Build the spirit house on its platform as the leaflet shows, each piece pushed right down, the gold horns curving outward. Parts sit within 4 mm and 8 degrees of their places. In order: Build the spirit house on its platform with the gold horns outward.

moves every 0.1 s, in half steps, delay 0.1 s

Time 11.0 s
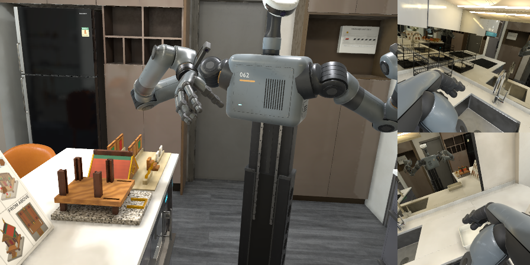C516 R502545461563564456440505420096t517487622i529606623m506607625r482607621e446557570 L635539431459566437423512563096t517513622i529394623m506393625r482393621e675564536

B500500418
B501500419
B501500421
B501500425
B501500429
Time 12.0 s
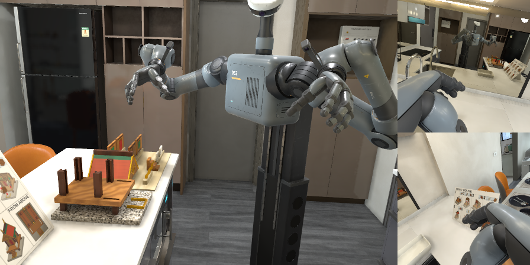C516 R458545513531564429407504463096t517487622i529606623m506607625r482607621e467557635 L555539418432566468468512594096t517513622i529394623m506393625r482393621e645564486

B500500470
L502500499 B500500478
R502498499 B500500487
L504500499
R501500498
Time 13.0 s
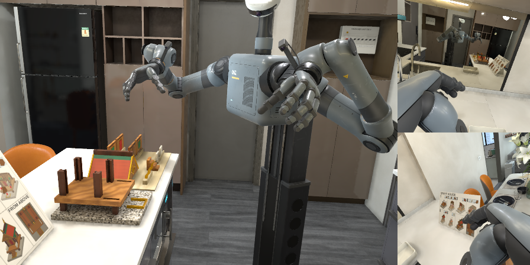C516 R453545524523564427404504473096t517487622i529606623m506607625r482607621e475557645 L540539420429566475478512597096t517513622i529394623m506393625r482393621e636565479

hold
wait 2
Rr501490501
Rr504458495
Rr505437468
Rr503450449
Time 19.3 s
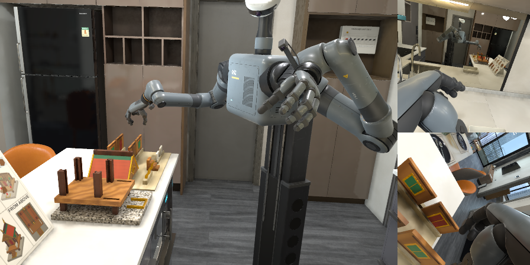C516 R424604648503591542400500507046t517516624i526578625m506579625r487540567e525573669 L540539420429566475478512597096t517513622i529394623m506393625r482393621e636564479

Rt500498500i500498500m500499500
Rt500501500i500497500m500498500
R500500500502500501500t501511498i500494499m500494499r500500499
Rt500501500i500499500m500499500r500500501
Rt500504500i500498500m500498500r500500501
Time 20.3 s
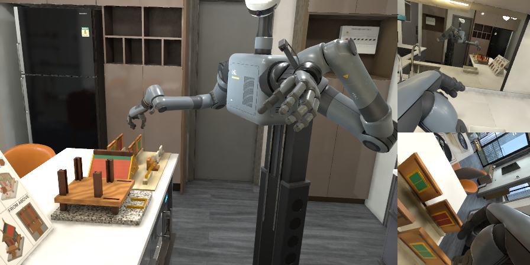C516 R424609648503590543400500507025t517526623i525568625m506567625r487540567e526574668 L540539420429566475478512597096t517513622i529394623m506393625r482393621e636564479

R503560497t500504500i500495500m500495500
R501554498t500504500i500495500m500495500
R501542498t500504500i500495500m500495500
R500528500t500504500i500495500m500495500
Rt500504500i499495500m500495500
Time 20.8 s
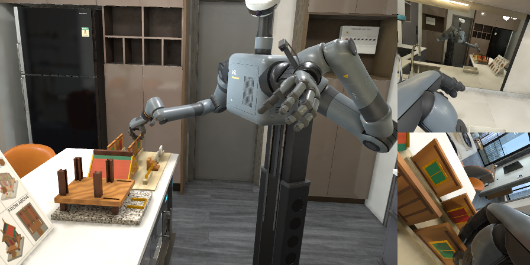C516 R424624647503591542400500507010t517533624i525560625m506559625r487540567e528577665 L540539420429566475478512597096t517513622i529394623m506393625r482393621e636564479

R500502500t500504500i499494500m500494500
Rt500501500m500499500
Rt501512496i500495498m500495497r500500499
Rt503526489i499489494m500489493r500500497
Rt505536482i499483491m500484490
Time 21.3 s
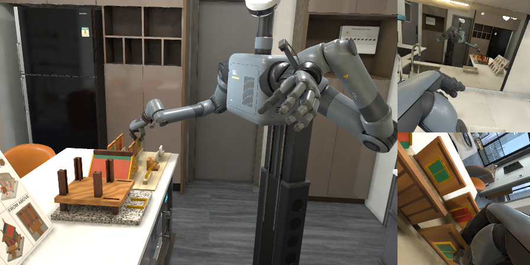C516 R424626647503591542400500507004t517534624i524555625m506555625r487540567e528578665 L540539420429566475478512597096t517513622i529394623m506393625r482393621e636564479

Rt505534483r500500497
Ri499482492m500483490r500500497
Rr500500497
Rr500500497
R500494500
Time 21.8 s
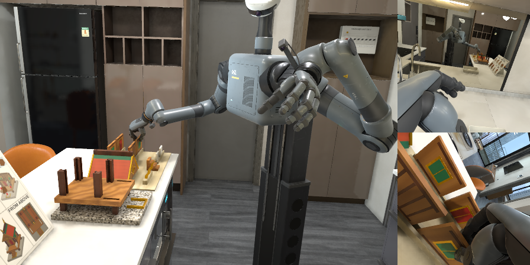C516 R424626647503591542400500507002t516537623i524555625m506555624r487540562e528578665 L540539420429566475478512597096t517513622i529394623m506393625r482393621e636564479

R500484500r500501497
R502468501
R502448499e496484513
R501432498500500500500r500501498e491480516
R501414498e487480515
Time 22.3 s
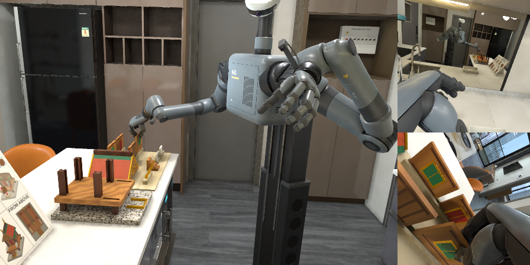C516 R425619647503591542400500507002t516537623i524555625m506555624r487541558e528576666 L540539420429566475478512597096t517513622i529394623m506393625r482393621e636564479

R499404489500496500500e481480513
R497404470500492500500e470480508
R493416448501486498500
R490440424501478498500
R488462407500472500500
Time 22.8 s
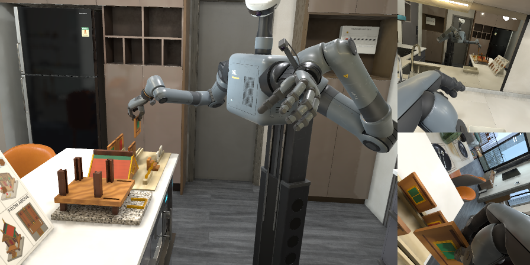C516 R424595641500591542400500500002t516537623i524555625m506555624r487542556e521571669 L540539420429566475478512597096t517513622i529394623m506393625r482393621e636564479

R489478398500470500500
R488488396500468500500
R488492396500468500500
R488492396500468500500
R488490396498468499500
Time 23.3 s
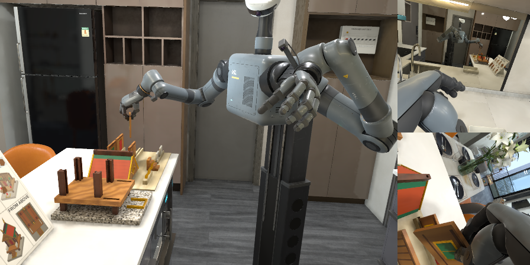C516 R420589614489590541404500472002t516537623i524555625m506555624r487542556e507570664 L540539420429566475478512597096t517513622i529394623m506393625r482393621e636564479

R487490398498468499500
R488490396501468498500
R488490396500470500500
R487492398498470499500
R487492398498468499500
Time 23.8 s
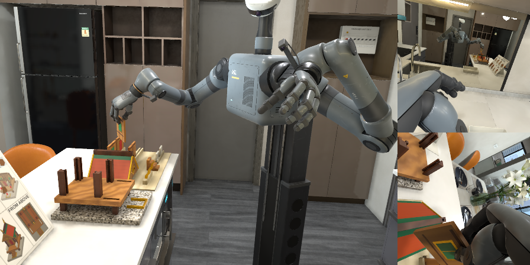C516 R416586585478590537416502445002t516537623i524555625m506555624r487542556e491571653 L540539420429566475477512597096t517513622i529394623m506393625r482393621e636564479

R487490398498468499500
R487490398498468499500
R487490398500468500500
R489490398500468500500
R487490398498468499500
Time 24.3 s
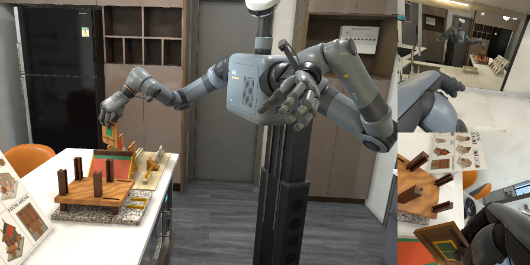C516 R412584557469590529436503423002t516537623i524555625m506555624r487542556e478570637 L540539420429566475478512597096t517513622i529394623m506393625r482393621e636564479

R487490398498470499500
R487490398498470499500
R486490400498468499500
R486490400500468500500
R486490400500468500500
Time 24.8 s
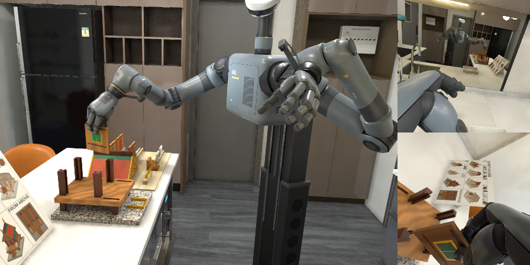C516 R408581528462591519461503408002t516537623i524555625m506555624r487542556e469566618 L540539420429566475477512597096t517513622i529394623m506393625r482393621e636564479

R487490398498468499500
R488492402498470499500
R489496413498474499500
R491502433498480499500
R495514463498488499500
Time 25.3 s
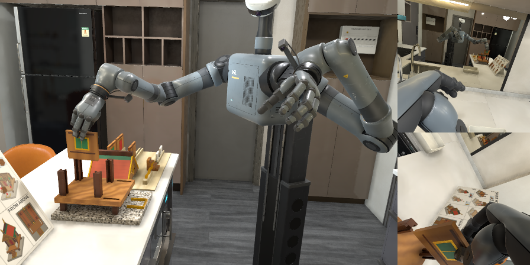C516 R404579501459591508488504401002t516537623i524555625m506555624r487542556e464557597 L540539420429566475477512597096t517513622i529394623m506393625r482393621e636564479

R497520491
R499514502
hold
hold
hold
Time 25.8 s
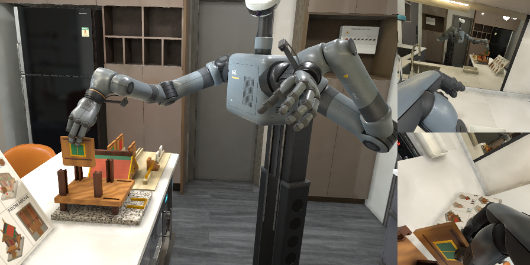C516 R404582496459591506494503400002t516537623i524555625m506555624r487542556e465556593 L540539420429566475478512597096t517513622i529394624m506393625r482393621e636564479

R499506502498498501500
R498514508498496501500
R497518510496496501500
R496514507496496501500
R498514506t506533484i498481491m500483491r500501500
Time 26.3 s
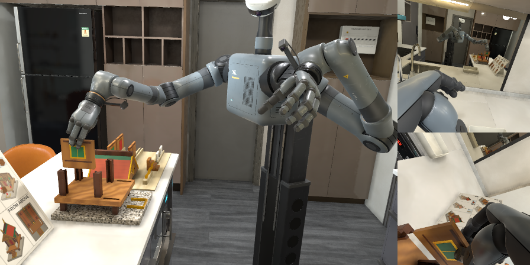C516 R403585497458591503496501400002t516537623i524555625m506555624r487542556e465558595 L540539420429566475478512597096t517513622i529394623m506393625r482393621e636564479

R499510502
R501508498
R501510498
R500510500
R499508502
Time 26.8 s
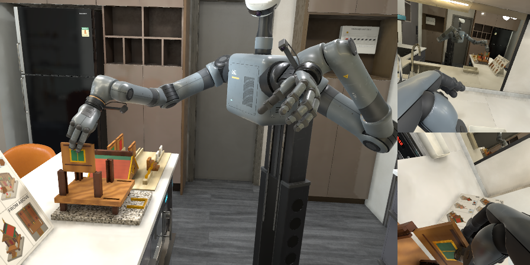C516 R403588497458591502497500400002t517537623i524555625m506555625r486543556e466560596 L540539420429566475478512597096t517513622i529394623m506393625r482393621e636564479

R499508502
hold
hold
R500520500
R499532502
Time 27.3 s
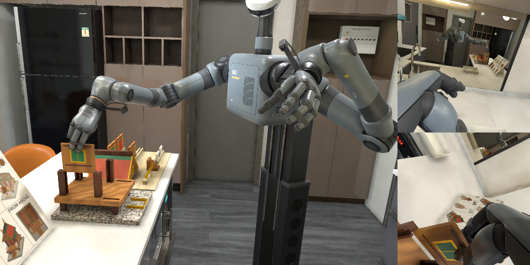C516 R403588497457590501497500400002t517537623i524555625m506555625r486543556e466560596 L540539420429566475478512597096t517513622i529394623m506393625r482393621e636564479

R499546502500500500500
R498558501
R498564501
R498566501
R498566501500500500500
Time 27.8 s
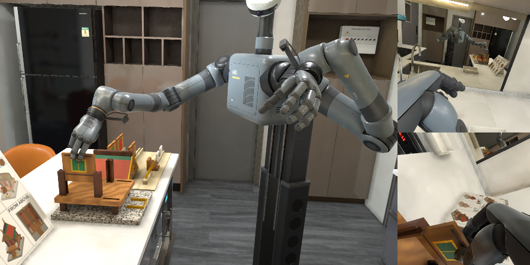C516 R403598497457590501497499400002t516537623i524555625m506555625r486543556e468563596 L540539420429566475478512597096t517513622i529394623m506393625r482393621e636564479

R498564501
R498556501
R498546501
R498540501
R496536501
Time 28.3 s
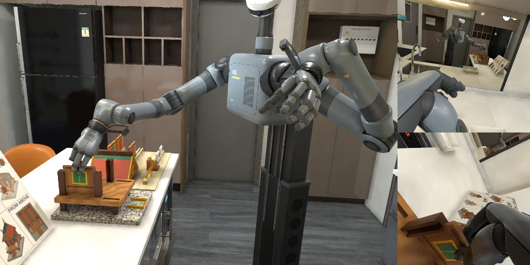C516 R403608497456590500497499400002t516537623i524555625m506555625r486543556e470567596 L540539420429566475478512597096t517513622i529394623m506393625r482393621e636564479

R498528501
R498522501
R496518501
R498512501
R498506501
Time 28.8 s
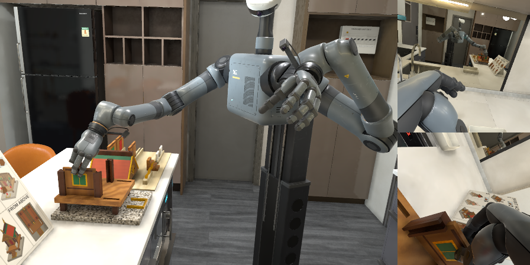C516 R403609497456590500497499400002t516537623i524555624m506555625r486543556e471568595 L541539420429566475478512597096t517513622i529394623m506393625r482393621e636564479

R498502501
R498502501
R498502501
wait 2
Rt505526489i499486494m500487493
Rt502509497i500495498m500495498
Rt500499500i500501500m500501500
Rt500499500i500501500m500501500
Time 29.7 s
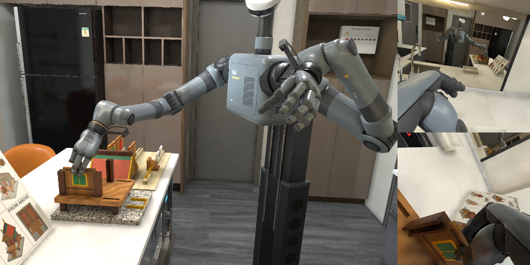C516 R403609497457590501497499400003t517536623i524555625m506555625r486543556e470568595 L540539420429566475478512597096t517513622i529394623m506393625r482393621e636564479

Rt500499500i500502500m500502500
Rt500498500i500502500m500502500
Rt500495500i501506500m500507500r500499502
Rt500490500i501510500m500511500r500499505
Rt500489500i501512500m500513500r500498506
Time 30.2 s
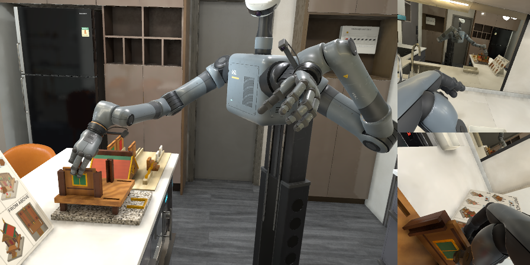C516 R403610497457590501497500400011t517532623i525560625m506559625r486543557e470568595 L540539420429566475478512597096t517513622i529394623m506393625r482393621e636564479

Ri501509500r500498506
Rr500499505
hold
Rr500500502
hold
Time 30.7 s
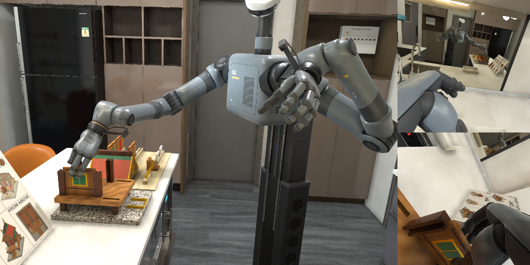C516 R403609497457590501497499400034t517522623i526572625m506572625r487540566e470568595 L540539420429566475478512597096t517513622i529394623m506393625r482393621e636564479

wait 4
R500498500
R500492500
R499480502
R500464506500502500500
R500452515500506500500
R499452539500516500500e491496537
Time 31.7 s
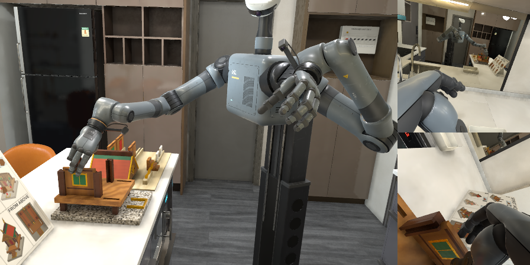C516 R403605498457590501497499400034t517521623i526572625m506572625r487540566e470567596 L540539420429566475478512597096t517513622i529394623m506393625r482393621e636564479

R496462568500526500500
R495484584500532500500
R494504590500534500500
R495514593501536498500
R495514593501536498500
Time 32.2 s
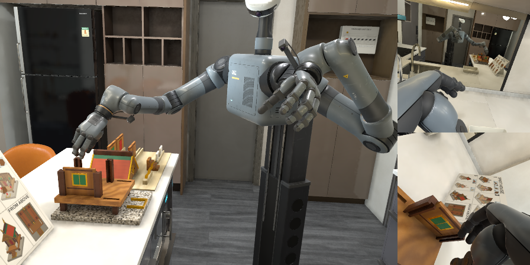C516 R402598516458590511473499404034t517521623i526572625m506572625r487540566e470570610 L540539420429566475478512597096t517513622i529394623m506393625r482393621e636565479

R494516590500536500500
R494516590502536501500
R496514591502536499500
R496514591501536498500
R493514592500536500500
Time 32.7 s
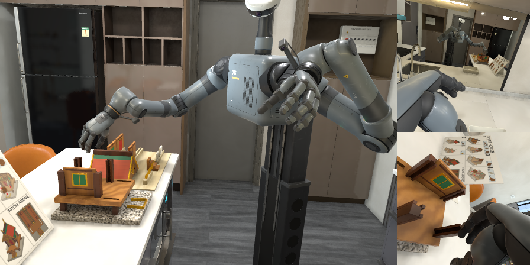C516 R401602541464590524442499418034t517521623i526572625m506572625r487540566e477576624 L540539420429566475478512597096t517513622i529394623m506393625r482393621e636565479

R493514592502536501500
R494514590502536501500
R494514590500536500500
R494514590501536498500e521500535
R494514590501536498500
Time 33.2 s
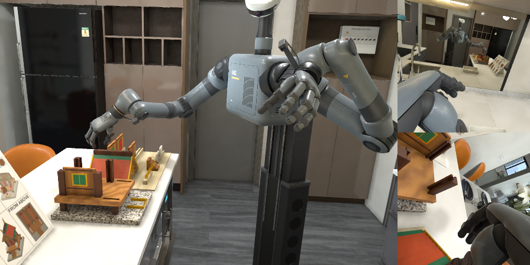C516 R400606567475590534418499442034t517521623i526572625m506572625r487540566e484579635 L540539420429566475478512597096t517513622i529394623m506393625r482393621e636565479

R493514592502536501500
R495516593500536500500
R493514592500536500500
R493514592501536498500
R493514592502536499500
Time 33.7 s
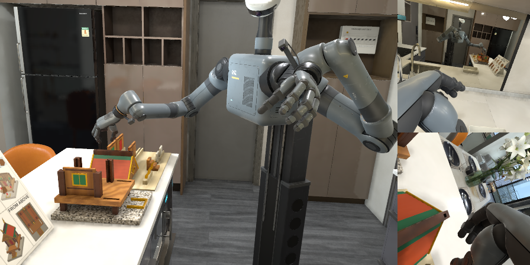C516 R398610592488591540404499473034t517521623i526572625m506572625r487540566e490579643 L540539420429566475478512597096t517513622i529394623m506393625r482393621e636565479

R494514590502534501500
R494516582500530500500
R494516567500526500500e507496512
R497522543502518501500
R499524518
